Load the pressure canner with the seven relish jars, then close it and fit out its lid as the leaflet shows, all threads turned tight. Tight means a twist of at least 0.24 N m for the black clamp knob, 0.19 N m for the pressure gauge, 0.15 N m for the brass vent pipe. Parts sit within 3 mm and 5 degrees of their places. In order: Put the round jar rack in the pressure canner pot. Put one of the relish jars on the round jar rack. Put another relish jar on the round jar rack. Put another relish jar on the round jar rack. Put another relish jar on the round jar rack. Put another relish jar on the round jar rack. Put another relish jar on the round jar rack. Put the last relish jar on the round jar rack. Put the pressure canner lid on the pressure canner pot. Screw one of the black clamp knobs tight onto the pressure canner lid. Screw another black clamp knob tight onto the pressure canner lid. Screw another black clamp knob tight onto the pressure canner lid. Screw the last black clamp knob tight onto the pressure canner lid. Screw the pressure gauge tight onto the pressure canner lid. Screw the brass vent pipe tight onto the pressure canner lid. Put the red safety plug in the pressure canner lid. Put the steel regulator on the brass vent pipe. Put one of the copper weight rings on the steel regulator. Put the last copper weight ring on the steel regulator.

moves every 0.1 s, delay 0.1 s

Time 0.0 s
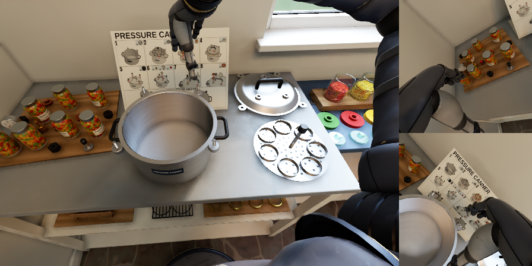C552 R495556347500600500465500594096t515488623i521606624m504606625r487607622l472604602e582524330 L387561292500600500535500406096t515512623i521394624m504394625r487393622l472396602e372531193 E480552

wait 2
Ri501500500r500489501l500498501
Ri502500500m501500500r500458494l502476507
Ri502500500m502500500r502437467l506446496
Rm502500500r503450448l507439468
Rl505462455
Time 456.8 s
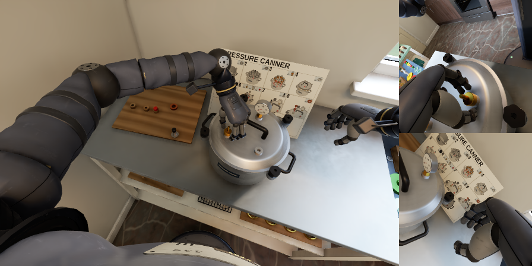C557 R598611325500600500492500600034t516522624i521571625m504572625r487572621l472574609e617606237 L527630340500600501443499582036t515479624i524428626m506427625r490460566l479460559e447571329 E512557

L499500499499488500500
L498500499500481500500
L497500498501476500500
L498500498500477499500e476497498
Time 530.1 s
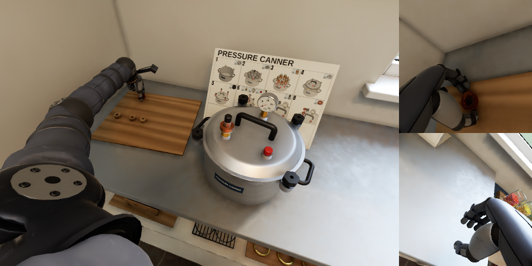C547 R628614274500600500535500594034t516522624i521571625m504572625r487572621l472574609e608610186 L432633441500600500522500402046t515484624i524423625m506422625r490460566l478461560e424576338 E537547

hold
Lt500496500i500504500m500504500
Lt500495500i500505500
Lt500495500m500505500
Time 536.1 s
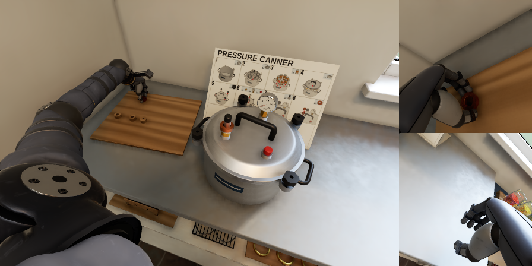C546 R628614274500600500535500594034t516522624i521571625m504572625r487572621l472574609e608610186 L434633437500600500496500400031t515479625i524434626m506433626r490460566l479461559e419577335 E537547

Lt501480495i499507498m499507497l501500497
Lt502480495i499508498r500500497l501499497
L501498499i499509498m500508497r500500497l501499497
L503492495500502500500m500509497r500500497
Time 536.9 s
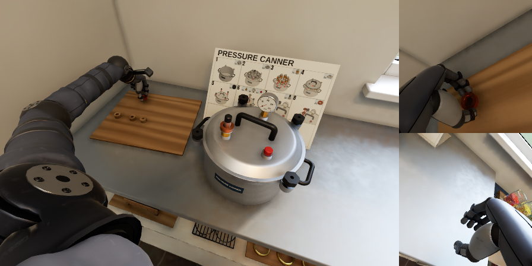C547 R628614274500600500535500594034t516522624i521571625m504572625r487572621l472574609e608610185 L438627432500600500489500401029t515477624i524434625m506433625r490460560l479460554e412573331 E537547

L530465455500519500500t501482496i498508498l500499498
L532465454500520500500t502481496i498509498m499509497
L532464454499520499500r499499499l500499499
L532463454499519499500
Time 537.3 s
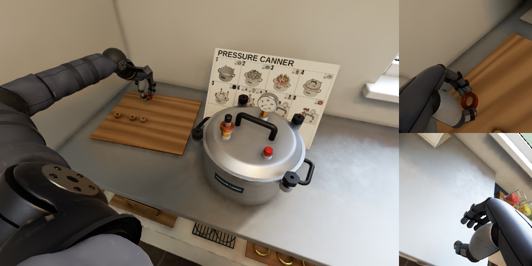C547 R628614274500600500535500594034t516522624i521571625m504572625r487572621l472574609e608610186 L452612412499600501460501408028t515477625i524434625m506433625r491459557l478459551e398553322 E537547

L531463454499519499500
L531464454499520499500t501482495r500498499e492473487
L532464454499520499500
L532464454500519499500
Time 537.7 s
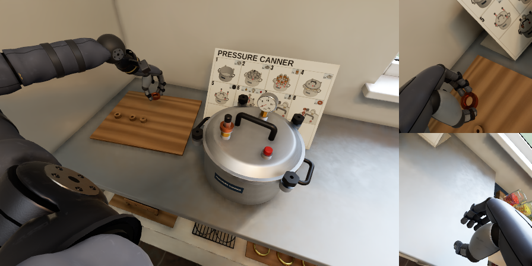C547 R628615274500600500535500594034t516522624i521571625m504572625r487572621l472574609e608610186 L465597392500600500436500423028t515477625i524434626m506433625r490457556l478458551e394541316 E537547

L533465454500520499500
L535466455499520500500
L538468456499521500500
L541472457499521499500
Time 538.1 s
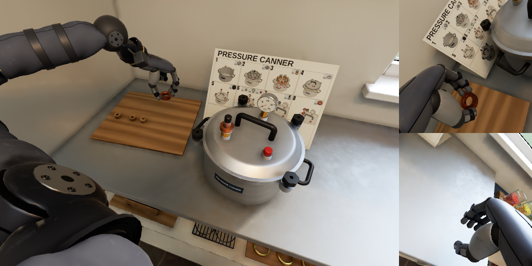C546 R628615274500600500535500594034t516522624i521571625m504572625r487572621l472574609e608610186 L478584375500600500419500442028t515477624i524434626m506433625r490457556l478458551e394540315 E537547

L544475459499522499500
L545478462500521500500
L547480464500521500500
L549482463500521500500
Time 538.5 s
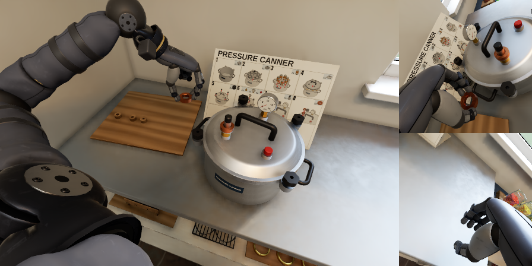C547 R628615274501600500535500594034t516522624i521571625m504572625r487572621l472574609e608610185 L496574358500600500405500469028t515477624i524434626m506433625r490457556l478458551e406561329 E537547

L547484464499520500500
L540487470499517500500
L530491478500513499500
L519496485500508499500
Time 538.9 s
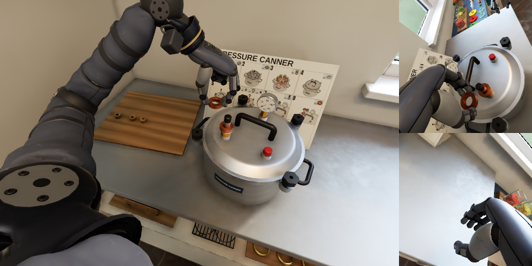C547 R628615274501600500535500594034t516522624i521571625m504572625r487572621l472574609e607610186 L516567343500600500400500499028t515477624i524434626m506433625r490457556l478458551e434570344 E537547

L510500491500505500500
hold
hold
hold
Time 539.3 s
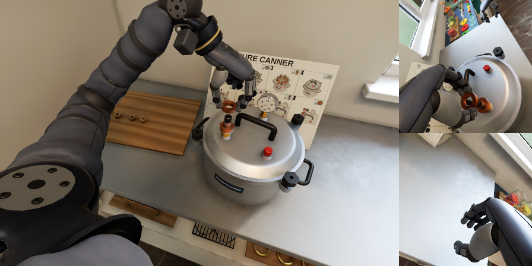C547 R628615274501600500535500594034t516522624i521571625m504572625r487572621l472574609e608610185 L520567339500600500400500506028t515477624i524434626m506433625r490457556l478458551e437570345 E537547

L500506500498500498500
L501512500
L500516500
L500516500
